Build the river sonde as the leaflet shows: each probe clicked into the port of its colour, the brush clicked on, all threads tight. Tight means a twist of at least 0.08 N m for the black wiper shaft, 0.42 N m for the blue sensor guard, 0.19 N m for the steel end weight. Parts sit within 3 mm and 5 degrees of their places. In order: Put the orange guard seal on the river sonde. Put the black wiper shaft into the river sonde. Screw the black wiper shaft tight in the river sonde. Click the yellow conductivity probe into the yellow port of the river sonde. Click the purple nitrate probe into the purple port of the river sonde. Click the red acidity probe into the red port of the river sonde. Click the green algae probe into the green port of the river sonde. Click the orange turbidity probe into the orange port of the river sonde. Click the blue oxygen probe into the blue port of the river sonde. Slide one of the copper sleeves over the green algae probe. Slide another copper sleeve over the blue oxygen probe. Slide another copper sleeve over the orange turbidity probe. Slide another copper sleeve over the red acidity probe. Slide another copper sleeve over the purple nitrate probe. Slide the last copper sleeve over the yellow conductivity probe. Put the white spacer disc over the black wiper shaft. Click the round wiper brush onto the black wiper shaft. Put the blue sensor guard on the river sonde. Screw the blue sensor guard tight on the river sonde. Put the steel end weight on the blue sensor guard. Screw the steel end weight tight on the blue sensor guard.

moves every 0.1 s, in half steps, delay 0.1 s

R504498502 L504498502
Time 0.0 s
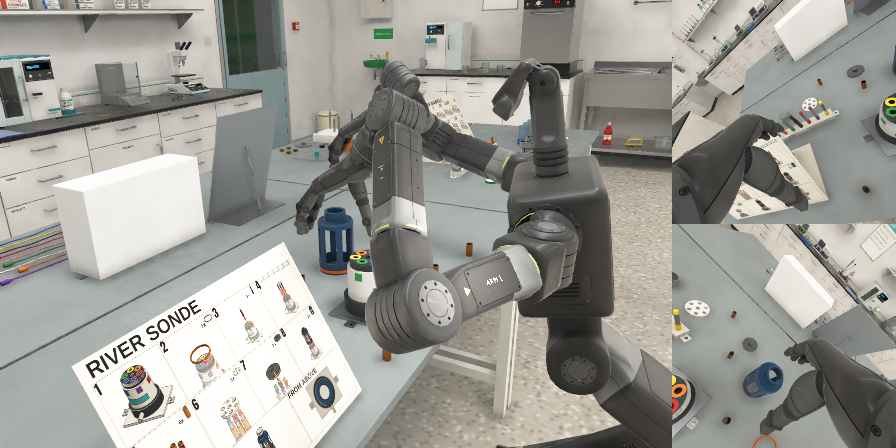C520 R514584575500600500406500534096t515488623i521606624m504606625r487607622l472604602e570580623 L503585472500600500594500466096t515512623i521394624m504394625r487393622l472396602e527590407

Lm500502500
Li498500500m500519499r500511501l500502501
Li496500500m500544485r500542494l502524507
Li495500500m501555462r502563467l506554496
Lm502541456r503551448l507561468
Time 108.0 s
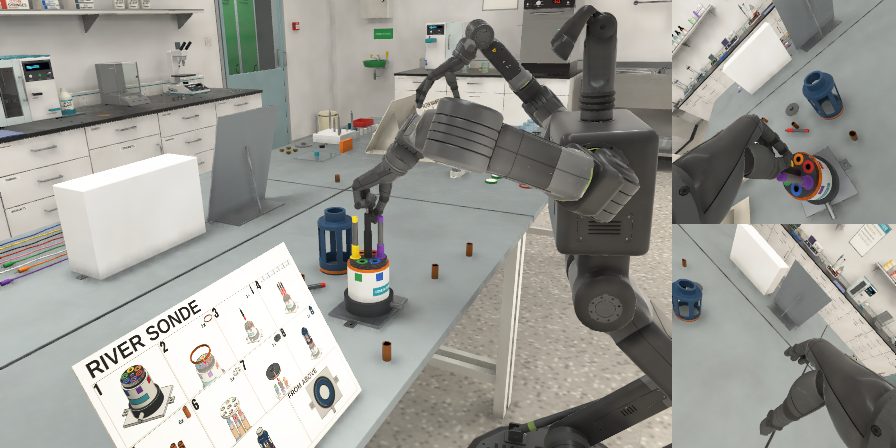C520 R579562664500600500404500528096t515488623i521606624m504606625r487607622l472604602e658567669 L522605539498600501586502449000t511456624i517449625m506457571r490460562l479460556e549542447

L501492498t506480491i504521490r500500498l500500498
L501474498t505491496i502510495m500500501r500500501l501500500
L499454497t504508500i499493500m500500504r500500502l500500502
L499438497t504518501i498481501m500500506
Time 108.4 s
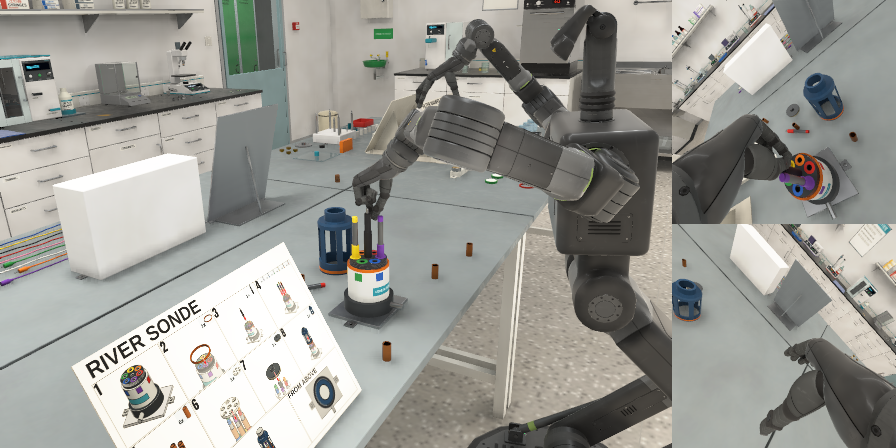C520 R579562665500600500404500528096t515488623i521606624m504606625r487607622l472604602e658567669 L522600539498600501586502448000t512458624i517448625m506457570r490460562l479460555e550541447

L496436498i498484501m500500502r500500502
L488456503500504500500i499489500m500500502r500500502l500500502
L474486511500510500500r500500502e497498507
L457520519500516500500r500500502l500500502e484514517
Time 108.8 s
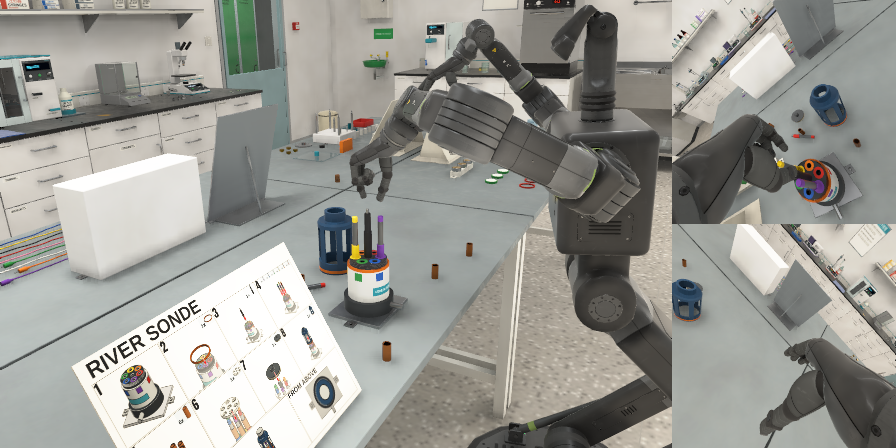C520 R580562664500600500404500528096t515488623i521606624m504606625r487607622l472604602e658567669 L521591540498600501585502447014t515474625i515433625m506457574r490460564l479461557e551538447

L442544525500520500500r500500502e475528524
L432562532500524500500l500500501
L429566535500526500500
L426568536500528500500
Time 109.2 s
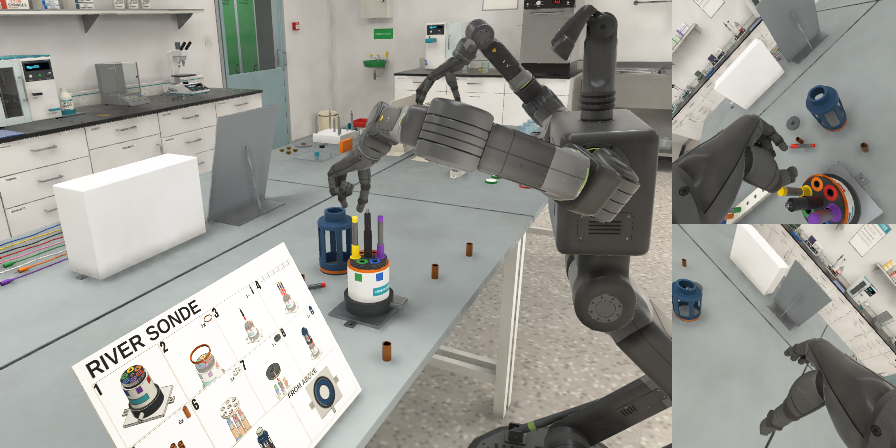C520 R579562664500600500404500528096t515488623i521606624m504606625r487607622l472604602e658567669 L508601546499600501576501435015t515475625i515432625m506457574r490460566l479461559e547543452

L426568536500528500500
L426570531500526500500
L427570528502526501500e475558548
L427576519502528501500
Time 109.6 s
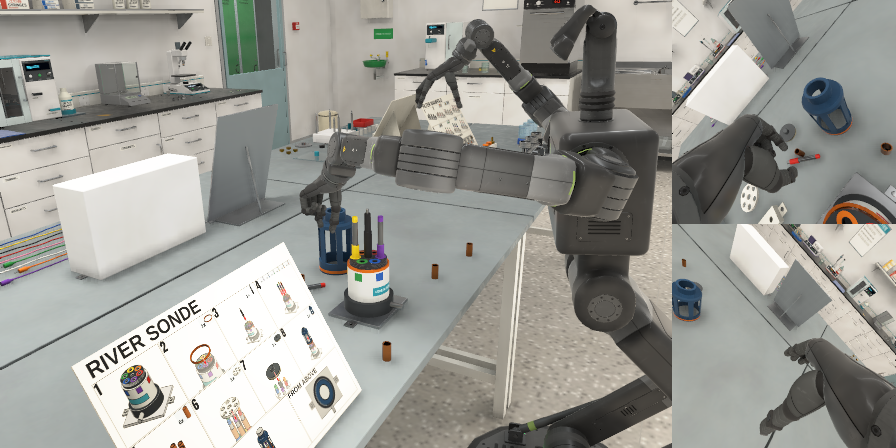C520 R579562665500600500404500528096t515488623i521606624m504606625r487607622l472604602e658567669 L493615554500600500562500421015t515475625i515432625m506457574r490460566l479461559e540555461

L431578510502528501500
L436584497500526500500
L440584492499524502500
L456580490501518503500
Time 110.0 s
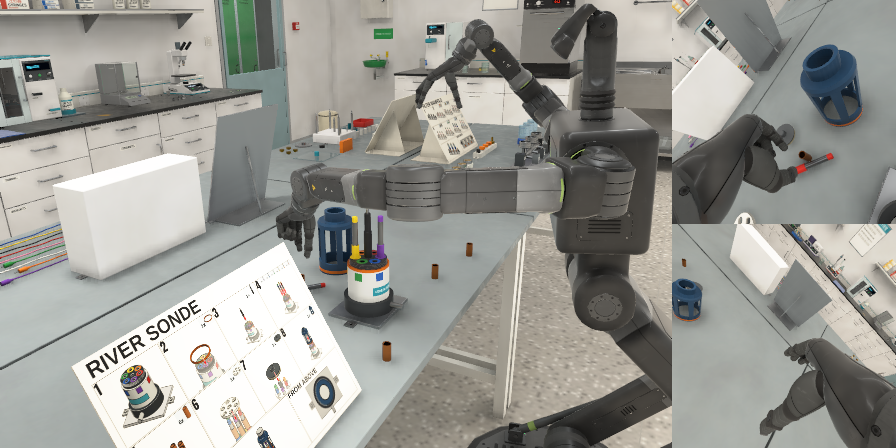C520 R579562665500600500404500528096t515488623i521606624m504606625r487607622l472604602e659567669 L479632555501600500545500411015t515475625i515432625m506457574r490460566l479461559e536570472

L475570494502512501500
L489554495
L496536498499502502500
L499516497
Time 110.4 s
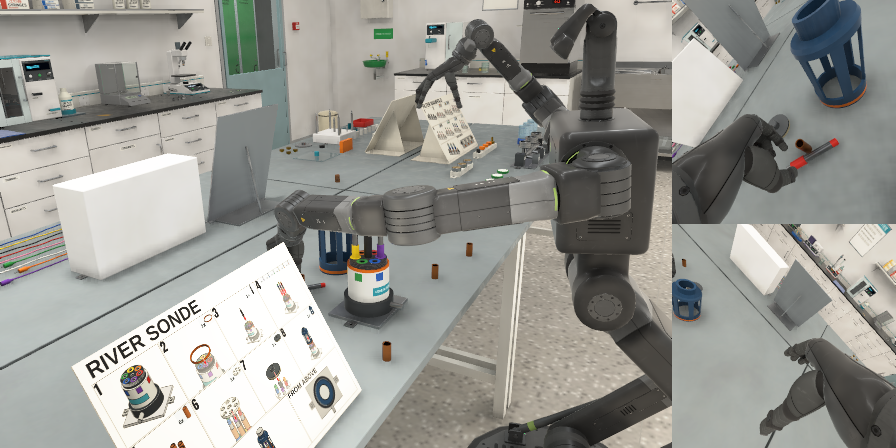C520 R579562665500600500404500528096t515488623i521606624m504606625r487607622l472604602e659567669 L474646555501600500538500408015t515475625i515432625m506457574r490460566l479461559e536583479

L501504498
hold
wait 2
L502508496
L502518494502502501500
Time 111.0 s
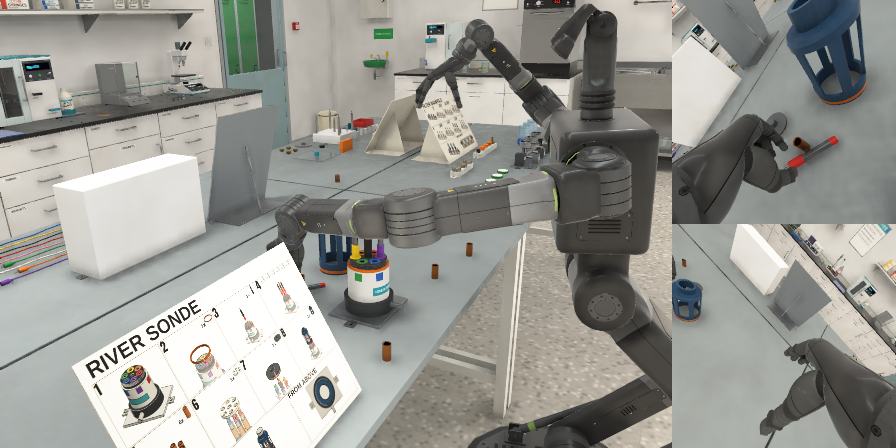C520 R579562665500600500404500528096t515488623i521606624m504606625r487607622l472604602e659567669 L474648555500600500538500408015t515475625i515432625m506457574r490460566l479461559e536584480

L503522497e498510504
L501518498
L501510498500500500500
hold
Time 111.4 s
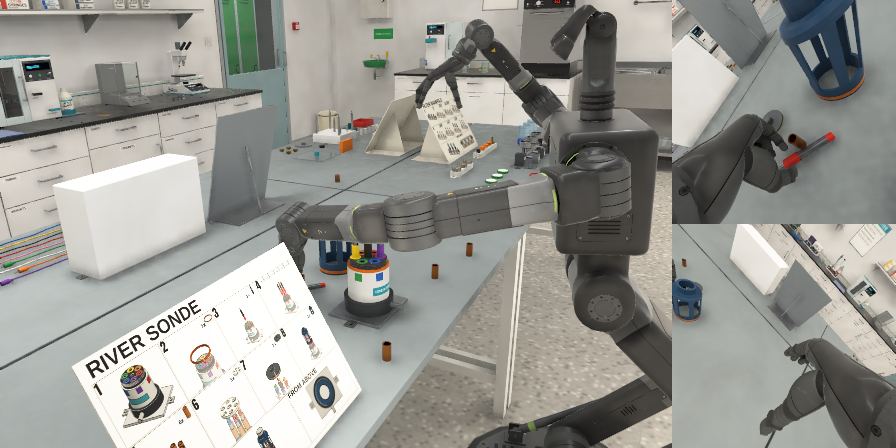C520 R579562664500600500404500528096t515488623i521606624m504606625r487607622l472604602e658567669 L474652554500600500537500407015t515475625i515432625m506457574r490460566l479461559e536586480

hold
hold
L501500498
L502504496
L504506495
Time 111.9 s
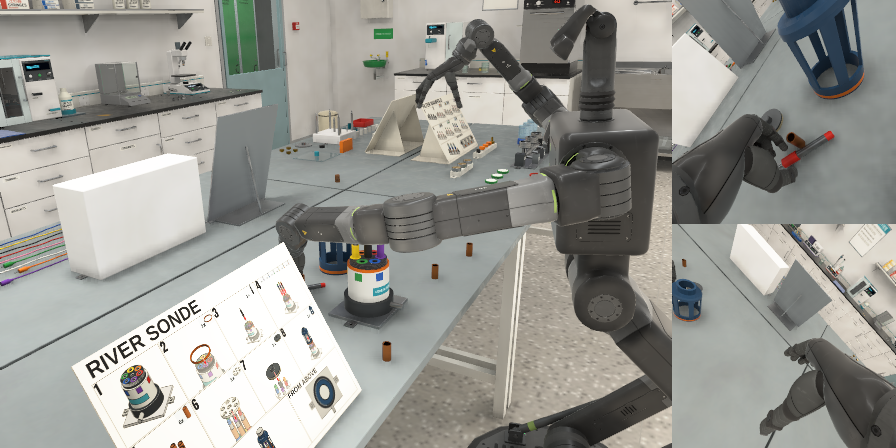C520 R579562664500600500404500528096t515488623i521606624m504606625r487607622l472604602e658567669 L474653554500600500537500407015t515475625i515432625m506457574r490460566l479461559e536587480

L502506494
L502508496
L501508498
L503506499
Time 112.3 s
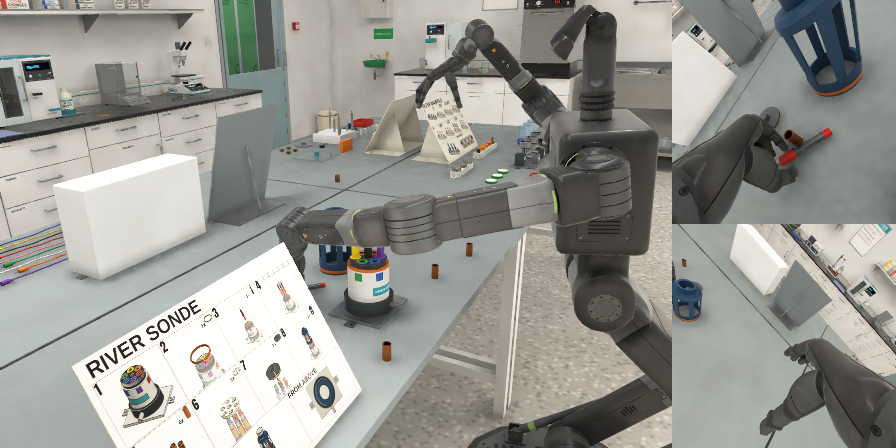C520 R579562664500600500404500528096t515488623i521606624m504606625r487607622l472604602e658567669 L474655554500600500537500407015t515475625i515432625m506457574r490460566l479461559e537588480

hold
L501498498
hold
L501498498
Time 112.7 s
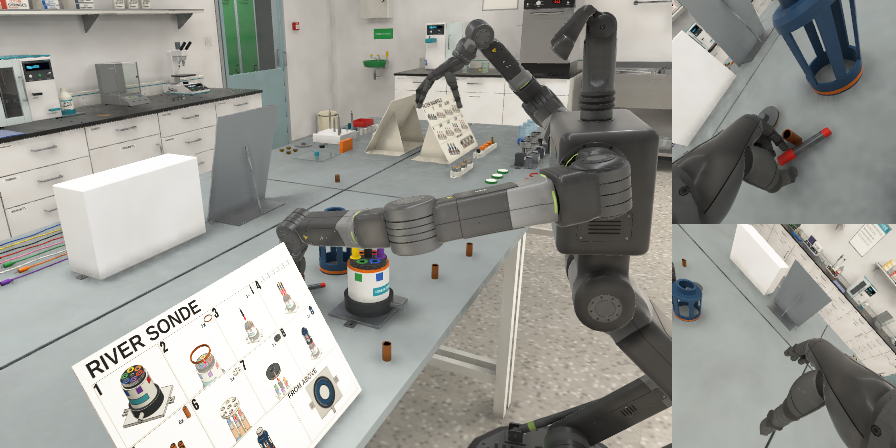C520 R579562665500600500404500528096t515488623i521606624m504606625r487607622l472604602e658567669 L474655554500600500537500407015t515475625i515432625m506457574r490460566l479461559e537588480

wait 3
Lt500494500i500504500
hold
Lt500494500i500504500
Lt500494499i500504500
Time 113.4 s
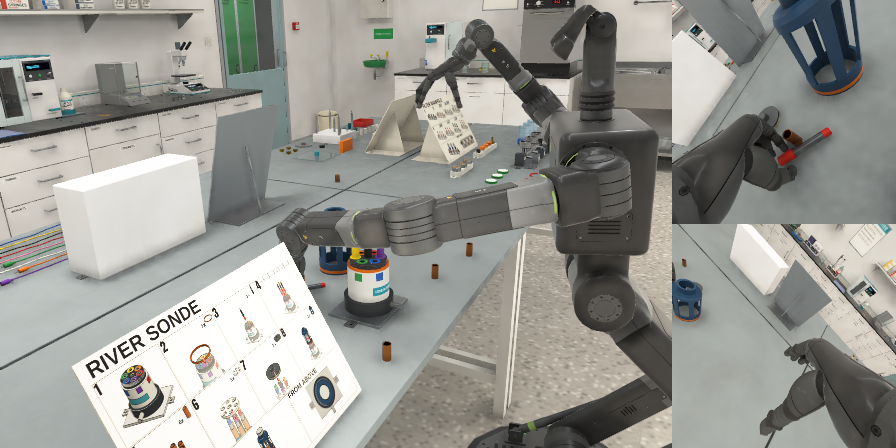C520 R579562664500600500404500528096t515488623i521606624m504606625r487607622l472604602e658567669 L474655554500600500537500407009t515470625i515435625m506457574r490460566l479461559e537588480

Lt500495500i500504500
Lt500495500i500505500
Lt500500499i500501500
Lt501496498i501505498m500500499r500500499l500500499
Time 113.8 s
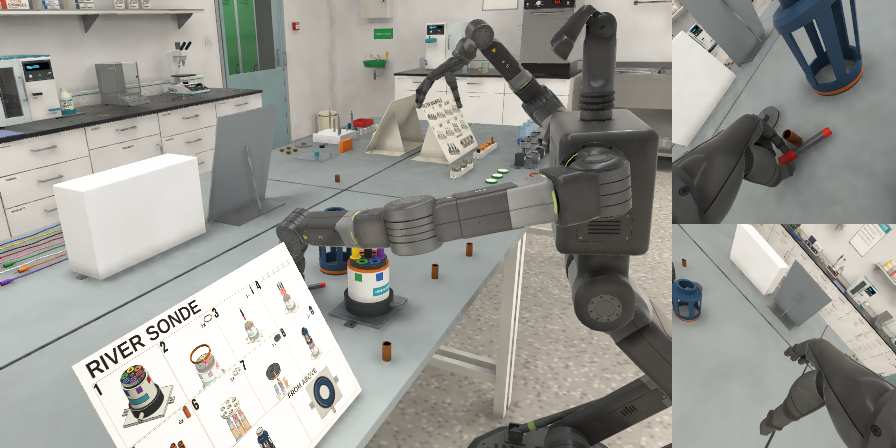C520 R579562665500600500404500528096t515488623i521606624m504606625r487607622l472604602e658567669 L474655554500600500537500407004t515466625i515438626m506457574r490460566l479461559e537588480

Lt501494498i501507498m500500497r500500497l500500497
Lt501493498i501507498l501500497
Lt500493498m500500497r500500497
Lm500500497r500500497l501499498
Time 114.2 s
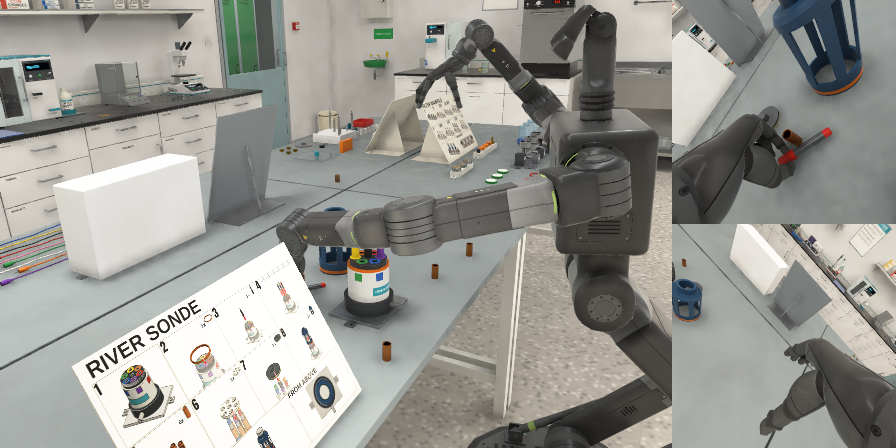C520 R579562665500600500404500528096t515488623i521606624m504606625r487607622l472604602e658567669 L474655554500600500537500407004t515466624i516439625m506456572r490460564l479460557e537588480

Lm500500497l500500498
Lm500500497r500500497l500500498
Lm500500497l500500498
hold
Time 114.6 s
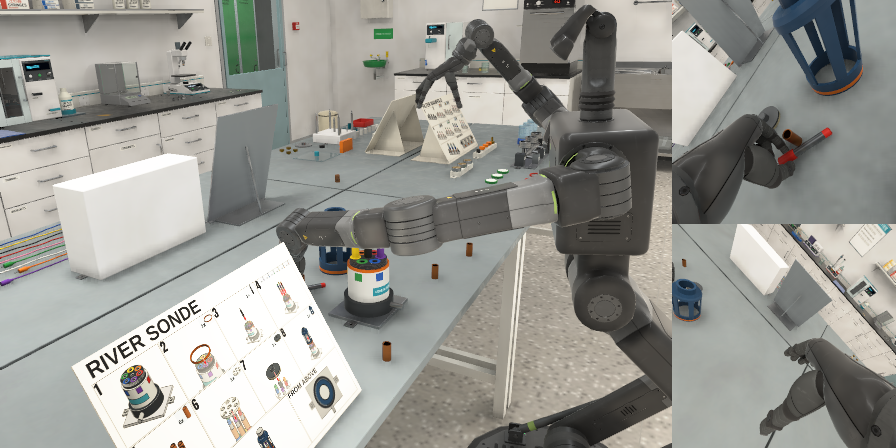C520 R579562665500600500404500528096t515488623i521606624m504606625r487607622l472604602e658567669 L474655554500600500537500407003t515466624i516439625m506456568r490460560l479460554e537588480

Lm500500497r500499498l500499499
hold
hold
Lm500499499r499499499l500499499
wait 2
L502488494t501491498i501508498r500499499
L503480493i501509497m500500499
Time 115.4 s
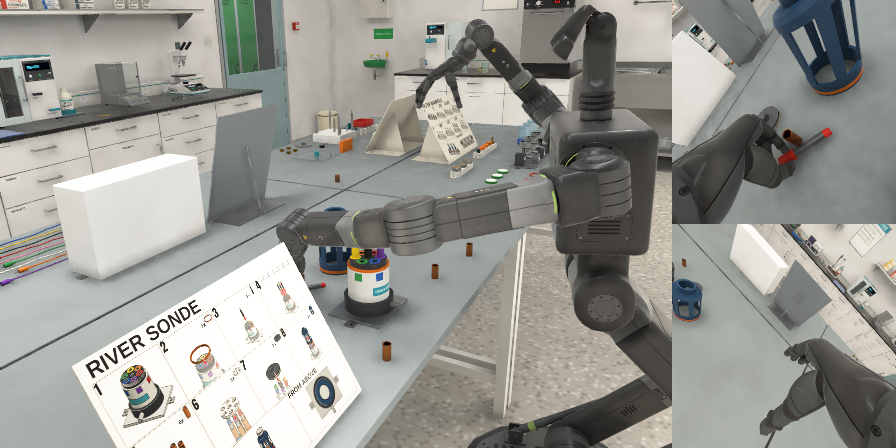C520 R579562665500600500404500528096t515488623i521606624m504606625r487607622l472604602e658567669 L474655554500600500537500407004t515466624i516439625m506455564r490459557l478458552e537588480

L505472489r500499499l500500499
L506468485t501491497r500499499
L507464483
L507466483
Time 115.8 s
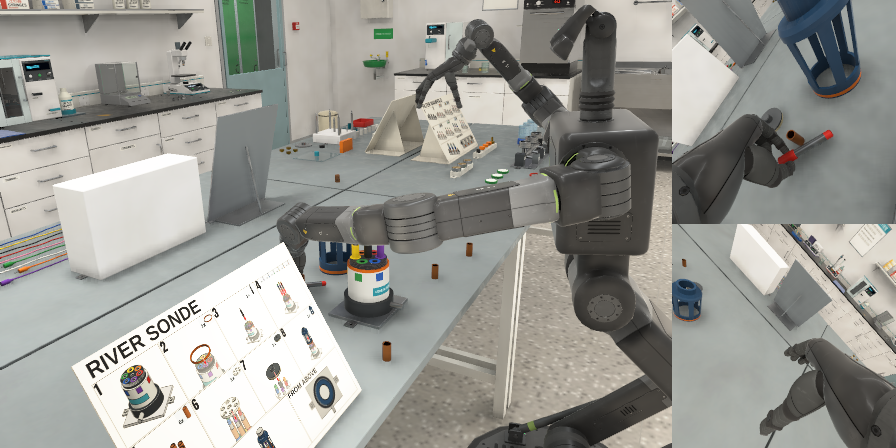C520 R579562665500600500404500528096t515488623i521606624m504606625r487607622l472604602e658567669 L475650552500600500537500407004t515466624i516439625m506455563r490457556l478458551e536585476

L506468485
L505474487
L503484493
L502492496
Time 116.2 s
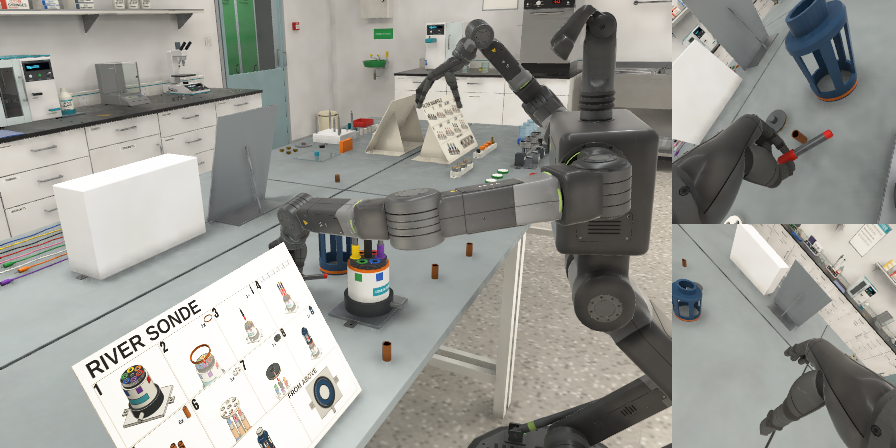C520 R579562664500600500404500528096t515488623i521606624m504606625r487607622l472604602e658567669 L476645550500600500537500407003t515466624i515439625m506455563r490457556l478458551e536582472

hold
hold
L502474494500496500500
L503452488500490500500
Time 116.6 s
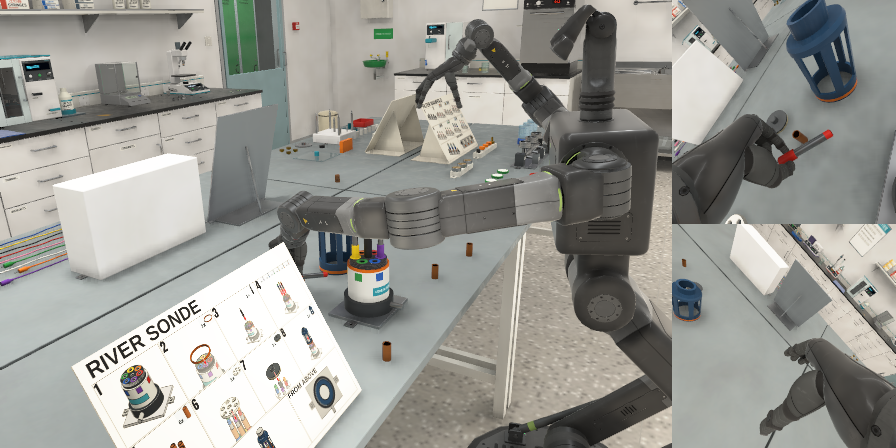C520 R579562665500600500404500528096t515488623i521606624m504606625r487607622l472604602e658567669 L476644549500600500538500407003t515466624i515439625m506455563r490457556l478458551e536582471

L505432472500484500500e503448462
L511430453500480500500e508444445
L516444426500478500500e517454425
L520466406501478498500e527470411
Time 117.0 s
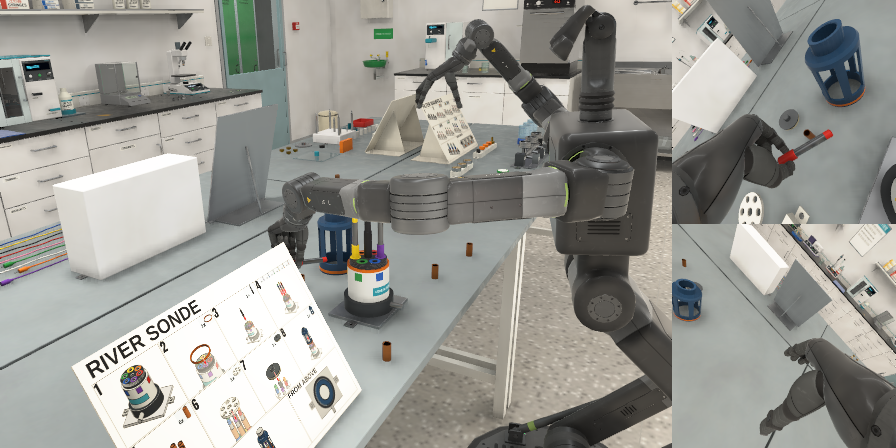C520 R579562665500600500404500528096t515488623i521606624m504606625r487607622l472604602e658567669 L477630543499600500549500413003t515466624i515439625m506455563r490457556l478458551e537573464

L523486395501480498500e536478405
L523496395501482498500
L528506394500482500500
L532514399500480500500
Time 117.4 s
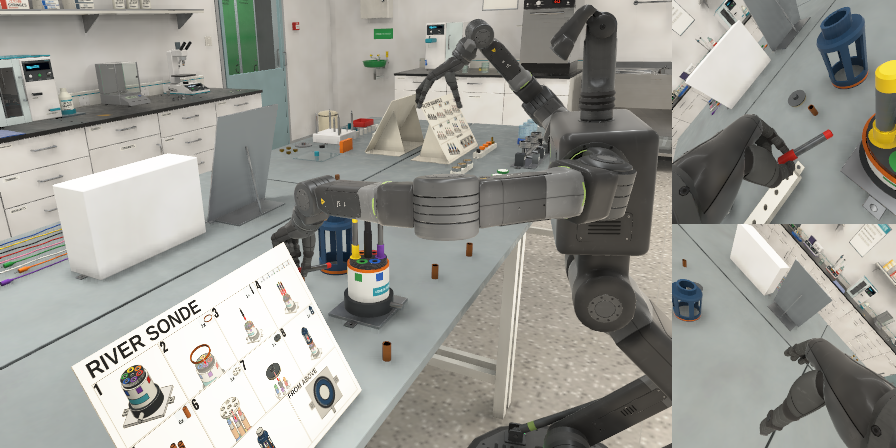C520 R579562664500600500404500528096t515488623i521606624m504606625r487607622l472604602e658567669 L482628521500600500561500420003t515466624i515439625m506455563r490457556l478458551e544568445

L541526404500480500500
L549536410499480497500
L554548419499482497500e553510438
L554554429500482500500
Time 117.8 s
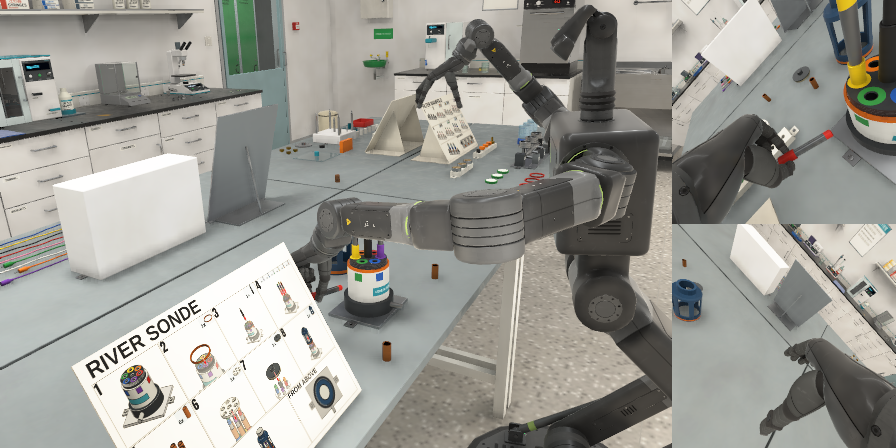C520 R579562664500600500404500528096t515488623i521606624m504606625r487607622l472604602e658567669 L490634502500600500572500430003t515466624i515439625m506455563r490457556l478458551e555570428

L549560440500484500500
L539560454500486500500
L525554472
L512542488
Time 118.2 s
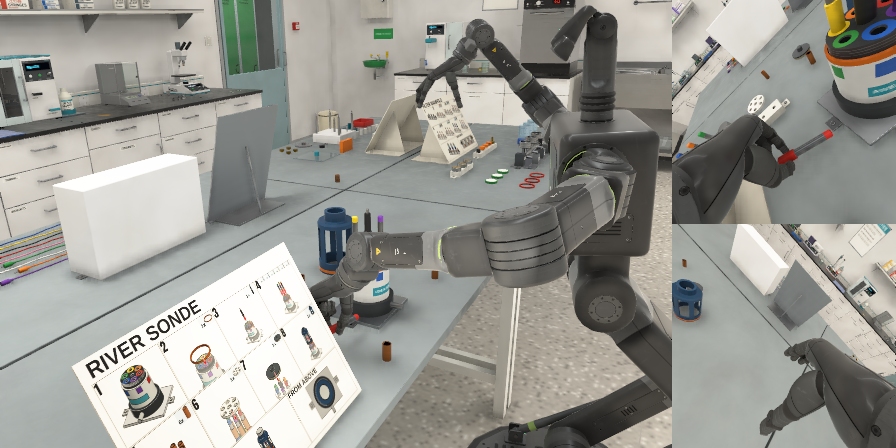C520 R579562664500600500404500528096t515488623i521606624m504606625r487607622l472604602e658567669 L500647491500600500579501438003t515466624i515439625m506455563r490457556l478458551e564573418

L501524498
hold
L500500500
hold
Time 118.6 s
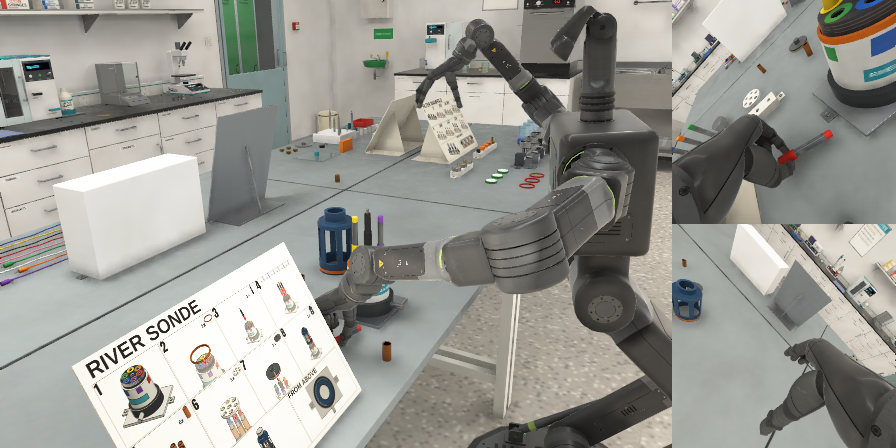C520 R579562664500600500404500528096t515488623i521606624m504606625r487607622l472604602e658567669 L500652490500600500579500438003t515466624i515439625m506455563r490457556l478458551e565575418

hold
L501502498
L501506498
L500510500
L500510500
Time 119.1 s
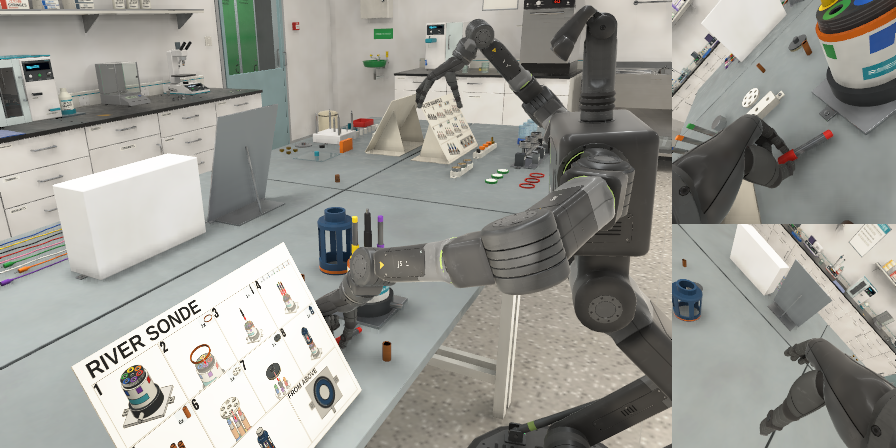C520 R579562664500600500404500528096t515488623i521606624m504606625r487607622l472604602e658567669 L500653490500600500579500438003t515466624i515439625m506455563r490457556l478458551e565575418

L500508500
L500508500
L500510500
L501510498
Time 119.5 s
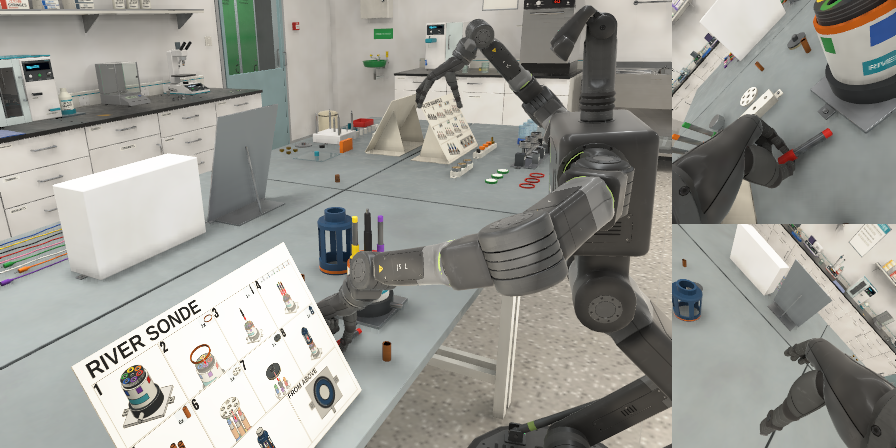C520 R579562664500600500404500528096t515488623i521606624m504606625r487607622l472604602e658567669 L500655490500600500579500438003t515466624i515439625m506455563r490457556l478458551e564576418

L501508498
L501498498
hold
hold
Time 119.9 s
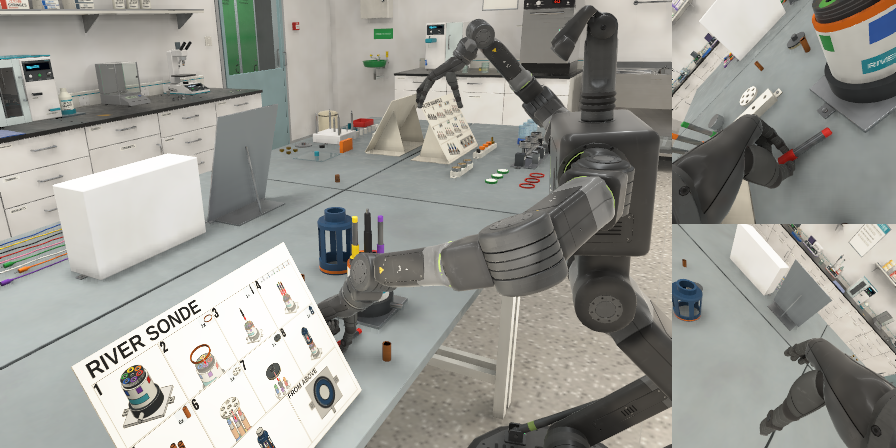C520 R579562664500600500404500528096t515488623i521606624m504606625r487607622l472604602e658567669 L500655490500600500579500438003t515466624i516439625m506455563r490457556l478458551e564576418

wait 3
Lt500495499i501505499
Lt499500500i500501500
Lt500501500i500499500
Lt500501500i500498500
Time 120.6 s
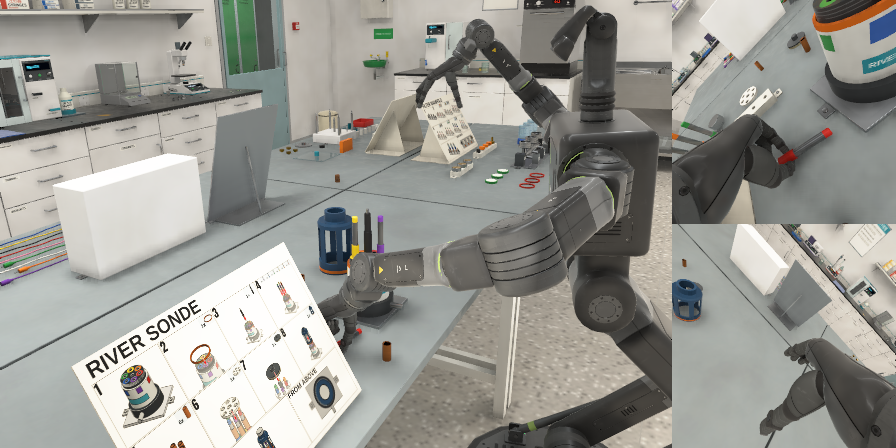C520 R579562664500600500404500528096t515488623i521606624m504606625r487607622l472604602e658567669 L500655490500600500579500438004t515466624i516439625m506455563r490457556l478458551e564576418

Lt501502500i500498500
Lt501503500i500497500
Lt500506500i499494500m500500502r500502503l501502502
Lm500503505r500503504l501502503
Lm500501507r500502506l501502506
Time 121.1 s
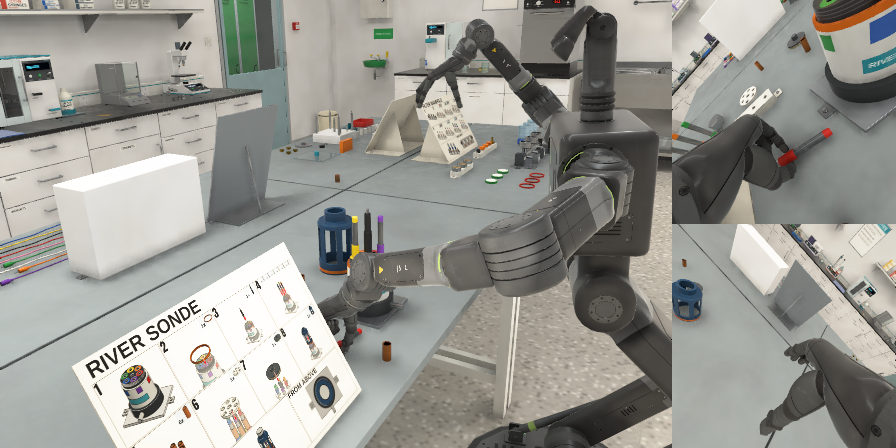C520 R579562664500600500404500528096t515488623i521606624m504606625r487607622l472604602e658567669 L500655490500600500579500438011t516471624i515435625m506455564r490458557l478459551e564576418

Lt500502500i500499500m500500504l500500504
L500490500m500500502l500500502
L500470500m500500502r500500502l500500502
L500454500i500501500r500500502l501501502
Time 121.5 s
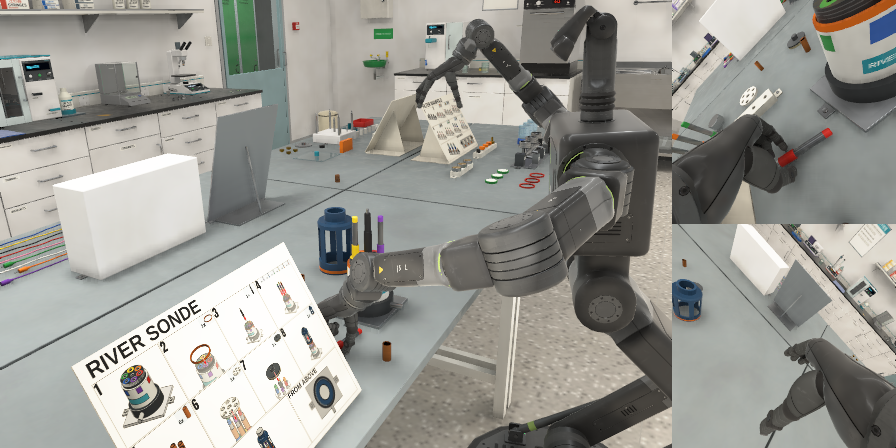C520 R579562664500600500404500528096t515488623i521606624m504606625r487607622l472604602e658567669 L500654490500600500579500438015t515474624i515431625m507457570r490460563l478460557e565576418

L502448501m500500502r500500502l500500502
L504458502494500504500m500500502r500500502l500500502
L505474504485500511500m500500502r500500502l500500501
L504486506476498516500m500500502
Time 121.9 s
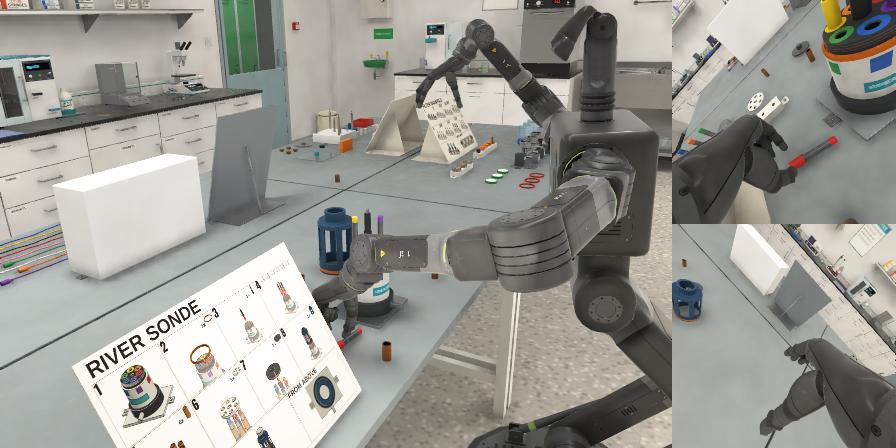C520 R579562664500600500404500528096t515488623i521606624m504606625r487607622l472604602e658567669 L501645490499600499579500438015t515474624i515431625m507457572r490460565l478461559e566574416

L505490509472498521500m500499502
L506490507471500522500
L508490508471500522500
L508492508471500522500e475496522
